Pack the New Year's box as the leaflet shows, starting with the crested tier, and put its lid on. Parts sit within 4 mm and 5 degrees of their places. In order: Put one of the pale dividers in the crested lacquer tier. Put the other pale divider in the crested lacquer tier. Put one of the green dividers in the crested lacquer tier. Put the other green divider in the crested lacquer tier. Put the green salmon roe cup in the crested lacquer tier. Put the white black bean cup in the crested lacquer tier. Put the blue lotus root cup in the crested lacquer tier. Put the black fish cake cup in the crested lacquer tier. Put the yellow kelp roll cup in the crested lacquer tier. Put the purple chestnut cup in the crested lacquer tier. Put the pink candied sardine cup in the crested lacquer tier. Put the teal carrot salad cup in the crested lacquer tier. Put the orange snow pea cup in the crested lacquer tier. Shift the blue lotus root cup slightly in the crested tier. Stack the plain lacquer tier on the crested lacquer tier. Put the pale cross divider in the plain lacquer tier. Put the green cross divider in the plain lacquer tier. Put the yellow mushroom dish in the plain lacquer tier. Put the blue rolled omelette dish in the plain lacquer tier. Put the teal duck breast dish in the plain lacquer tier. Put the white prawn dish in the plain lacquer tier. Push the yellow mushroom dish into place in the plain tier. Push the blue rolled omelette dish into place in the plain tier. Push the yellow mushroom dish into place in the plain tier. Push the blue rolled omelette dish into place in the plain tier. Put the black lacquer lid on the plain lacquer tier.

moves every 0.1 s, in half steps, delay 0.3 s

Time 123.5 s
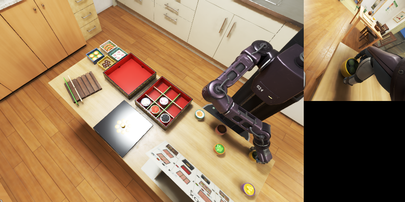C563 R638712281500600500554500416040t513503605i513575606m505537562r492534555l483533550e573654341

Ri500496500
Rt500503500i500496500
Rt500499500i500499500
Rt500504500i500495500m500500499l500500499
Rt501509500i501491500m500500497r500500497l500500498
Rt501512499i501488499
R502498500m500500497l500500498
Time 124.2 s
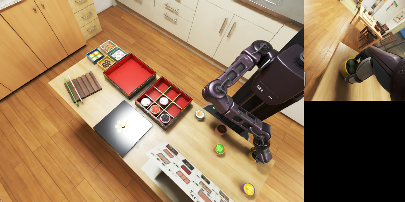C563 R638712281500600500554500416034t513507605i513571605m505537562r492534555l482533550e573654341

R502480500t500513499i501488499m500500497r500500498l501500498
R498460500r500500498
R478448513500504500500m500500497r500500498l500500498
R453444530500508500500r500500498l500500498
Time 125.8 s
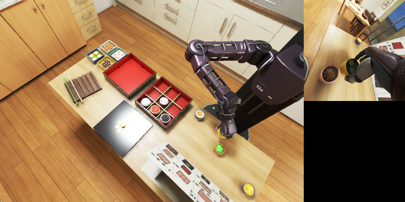C563 R590694310500600499532500405033t513508605i513569606m505538552r492535548l482535543e554640391

R409486555500514502500e516496578
R411486555500514502500e518502568
R410486557500514500500e519502563
R410488557500514500500
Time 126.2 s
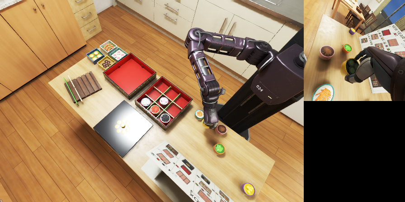C563 R570691321500600500522500403033t513508605i513569606m505538552r492536547l482535543e556639409

R411488555502514502500
R415494552502514502500
R420502549500512500500
R429512543500510500500
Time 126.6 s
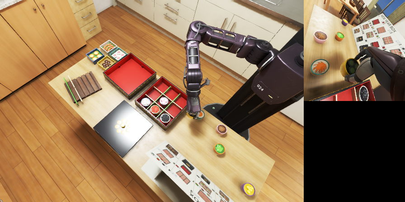C563 R551689333500600500512500401033t513508605i513569606m505538552r492536547l482535543e560640421

R451524530500508502500
R475528515
R491518506
hold
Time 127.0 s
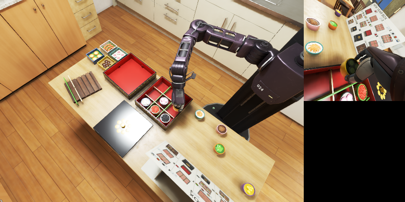C563 R536692342500600500505500400033t513508605i513569606m505538552r492536547l482535543e561643425

hold
hold
hold
hold
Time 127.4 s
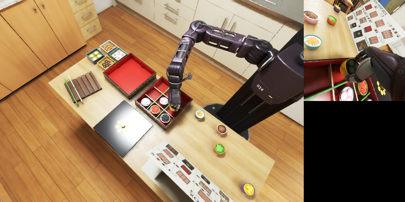C563 R535694343499600500505500400033t513508605i513569606m505538552r492536547l482535543e562644425

R504498497
hold
R504498497
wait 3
R502512502
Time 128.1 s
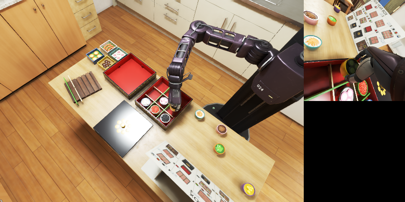C563 R535694343499600500505500400033t513508605i513569606m505538552r492536547l482535543e561644425

R502526502
R502536502
R502538500
R502538500
R502538500
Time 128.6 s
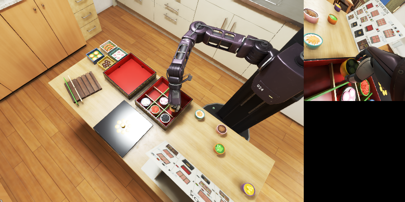C563 R535699343500600500504500400033t513508605i513569606m505538552r492536547l482535543e561645425

R502534500
R502528500
R502516500
R504506499
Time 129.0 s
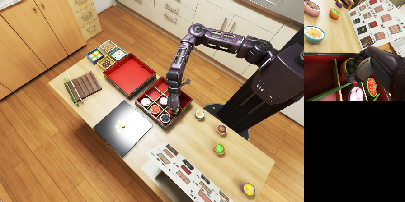C563 R535707343500600500505500400033t513508605i513569606m505538552r492536547l482535543e561648424

hold
hold
hold
Rt501507500i500494500
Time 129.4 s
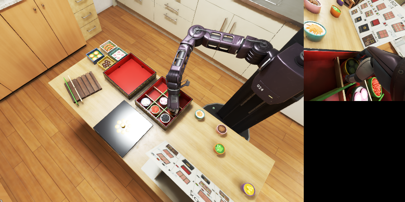C563 R535709343499600500505500400033t513508605i513569606m505538552r492536547l482535543e561649423

Rt499500500i500499500
Rt500498500i500502500
Rt500496500i500504500
Rt500494500i500507500m500499502r500500501l500500501
Rm500500505r500499504l500499503
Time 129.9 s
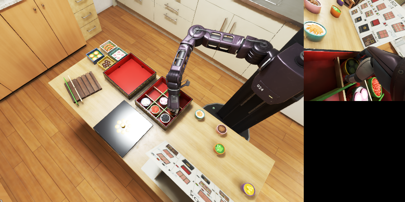C563 R535709343499600500505500400035t512506605i513571606m505538552r492536547l482535543e561649424

Rt500497500i500503500m500500506r500499503
Rm500500505r500499505l500498504
R502488498m500500504r500499504l500500503
R502470498m500499504r500499504
R507448493l501500502
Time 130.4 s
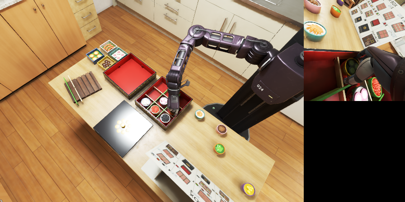C563 R535709343499600500505500400043t512501605i513577606m505537558r492535550l482534546e561649424

R515432485l501499502
R530432465
R551450440
R565474421
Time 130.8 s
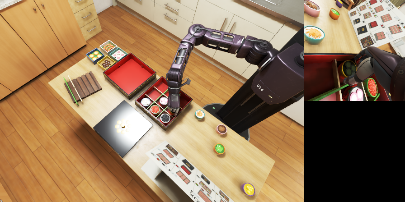C563 R536702342499600500504500400043t513501605i513577606m505536562r492534555l482533549e561646424

R572490412
R574496411
R574498413e480476424
R574500411e483472416
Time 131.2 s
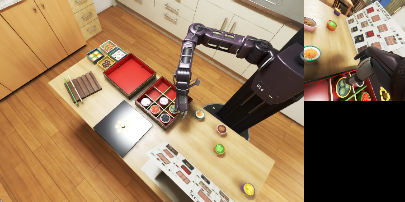C563 R546693330499600500504500400043t513501605i513577606m505536562r492533555l482533550e558644415

R572500412
R572500414
R574500413
R572500414
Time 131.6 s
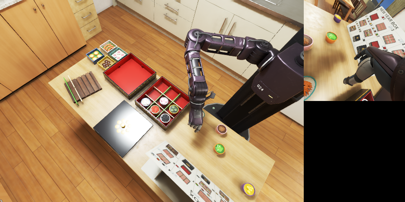C563 R561693312499600500505500400043t513501605i513577606m505536562r492533555l482533550e554640398

R572498414500500500500e510498402
R572500414e518494400
R572500414
R574500413
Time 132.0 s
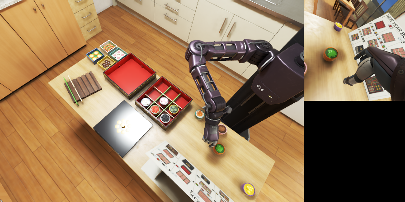C563 R576693294499600500505500400043t513501605i513577606m505536562r492533555l482533550e555640377

R572498414
R572500414
R572500414e553500411
R572502416e560504414
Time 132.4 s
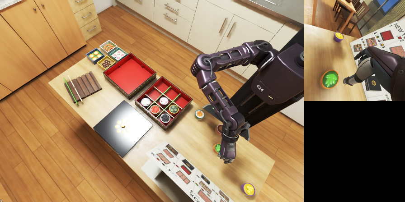C563 R591693276500600501505501400043t513501605i513577606m505536562r492533555l482533550e562640356

R571502416e563530420
R564510424
R559520431e566550442
R546526446
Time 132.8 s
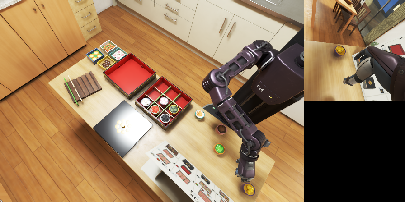C563 R606693258500600501505501400043t513501605i513577606m505536562r492533555l482533550e575643338

R530534465
R513530483
hold
hold
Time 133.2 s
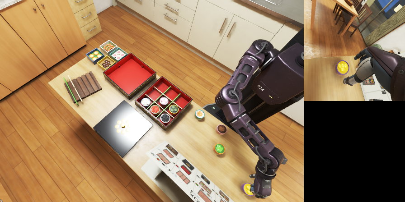C563 R617698245500600501505501400043t513501605i513577606m505536562r492533555l482533550e587650328

hold
hold
hold
hold
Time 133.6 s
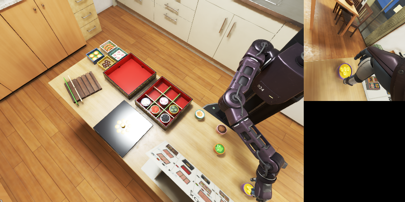C563 R618701243500600500505500400043t513501605i513577606m505536562r492533555l482533550e588652327

R500500502
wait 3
R501512504500500498500
R501528504
R501538504e499540506
R501542504e502550508
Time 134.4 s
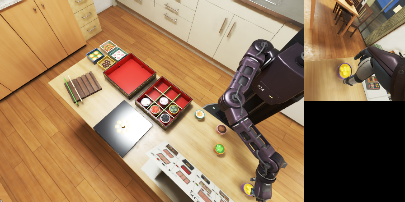C563 R618702244500600500505500400043t513501605i513577606m505536562r492533555l482533550e587652328

R501538504
R500530502
R500518500
hold
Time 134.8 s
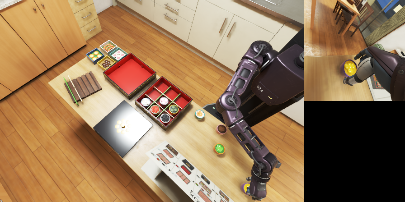C563 R618710244501600500505500400043t513501605i513577606m505536562r492533555l482533550e588661328

R502500502
hold
hold
Rt500504500i500496500
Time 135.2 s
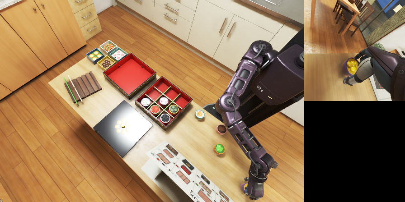C563 R618712244500600500505500400043t513501605i513577606m505536562r492533555l482533550e588662329

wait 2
Rt500503500i500497500
Rt500503500i500496500
Rt500503500
Rt500503500i500496500
Rt500503500i500501500
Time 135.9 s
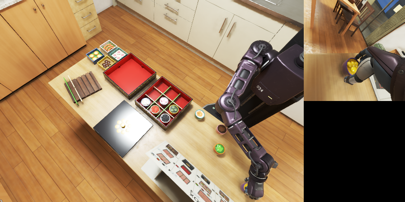C563 R618712244500600500505500400036t513505605i513573606m505536562r492533555l482533550e588662329

Rt500502500i500498500
Rt500506500i500493500m500500498r500501499l500500499
Rt501510499i501487499m500500497r500500497l500500498
Rt501511499
R502490500t501513499i501487499m500500497l501500498
R502478498m500500497r500500498l501500498
R502474498r500500498
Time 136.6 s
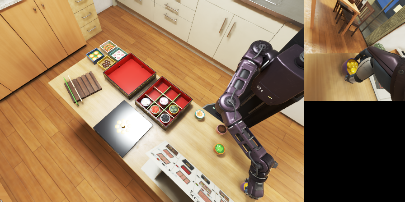C563 R618712244500600500505500400032t513508605i513569606m505536560r492534553l482533549e588662329

R502484500m500500497r500500498l500500498
hold
Rm500500498r500500498l500500498
hold
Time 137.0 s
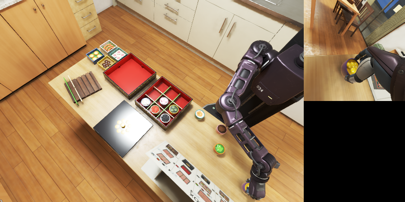C563 R618709244500600500505500400032t513508605i513569606m505536557r492533551l483533546e588660328

Rm500501498r499501498l500501498 B500499500
B497491500
B493477499
B489462498
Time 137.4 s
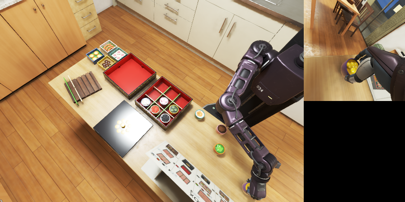C563 R618708244500600500505500400032t513508605i513569606m505537554r492534549l482533544e588660328

Rr500501499l500501499 B487452498
B486450498
B488456498
B491467499
